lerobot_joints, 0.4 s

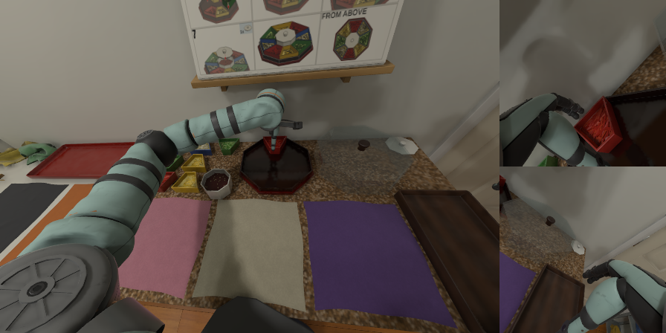R joints 68 92 -35 132 -134 94 -146, 480 -271 975, 0 0 -100, 100 0 0, 81, tips 13 -10 103, 18 89 104, 3 89 105. L joints 78 52 -54 94 77 -106 107, 645 198 873, 0 0 -100, -94 -35 -1, 77, tips 12 6 104, 18 -84 105, 3 -84 106. Torso joints 155. Base. Head 26 36. Camera 200 37 1264, 57 35 -74, 42 -90 -11
{"right_j1.pos": 68.0, "right_j2.pos": 92.0, "right_j3.pos": -34.9, "right_j4.pos": 131.7, "right_j5.pos": -134.2, "right_j6.pos": 93.5, "right_j7.pos": -146.4, "right_grip.pos": 100, "right_thumb_x.pos": 12.6, "right_thumb_y.pos": -10.2, "right_thumb_z.pos": 103.3, "right_index_x.pos": 17.8, "right_index_y.pos": 89.0, "right_index_z.pos": 104.3, "right_middle_x.pos": 3.4, "right_middle_y.pos": 89.4, "right_middle_z.pos": 105.3, "left_j1.pos": 78.4, "left_j2.pos": 52.3, "left_j3.pos": -53.6, "left_j4.pos": 93.8, "left_j5.pos": 77.3, "left_j6.pos": -105.8, "left_j7.pos": 107.0, "left_grip.pos": 96, "left_thumb_x.pos": 12.2, "left_thumb_y.pos": 5.7, "left_thumb_z.pos": 104.2, "left_index_x.pos": 17.8, "left_index_y.pos": -84.5, "left_index_z.pos": 105.2, "left_middle_x.pos": 3.4, "left_middle_y.pos": -83.9, "left_middle_z.pos": 105.6, "t1.pos": 155.0, "forward.pos": 0.0, "left.pos": 0.0, "turn_left.pos": 0.0, "pan.pos": 25.8, "tilt.pos": 35.6}

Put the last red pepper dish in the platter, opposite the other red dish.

{"right_j1.pos": 68.1, "right_j2.pos": 92.0, "right_j3.pos": -35.0, "right_j4.pos": 131.7, "right_j5.pos": -134.2, "right_j6.pos": 93.6, "right_j7.pos": -146.4, "right_grip.pos": 100, "right_thumb_x.pos": 12.6, "right_thumb_y.pos": -10.2, "right_thumb_z.pos": 103.3, "right_index_x.pos": 17.8, "right_index_y.pos": 89.0, "right_index_z.pos": 104.3, "right_middle_x.pos": 3.4, "right_middle_y.pos": 89.4, "right_middle_z.pos": 105.3, "left_j1.pos": 75.0, "left_j2.pos": 63.4, "left_j3.pos": -52.1, "left_j4.pos": 112.4, "left_j5.pos": 85.1, "left_j6.pos": -112.1, "left_j7.pos": 117.3, "left_grip.pos": 96, "left_thumb_x.pos": 12.2, "left_thumb_y.pos": 5.7, "left_thumb_z.pos": 104.2, "left_index_x.pos": 17.7, "left_index_y.pos": -83.6, "left_index_z.pos": 105.3, "left_middle_x.pos": 3.5, "left_middle_y.pos": -84.2, "left_middle_z.pos": 105.5, "t1.pos": 155.0, "forward.pos": 0.0, "left.pos": 0.0, "turn_left.pos": 0.0, "pan.pos": 25.8, "tilt.pos": 35.6}
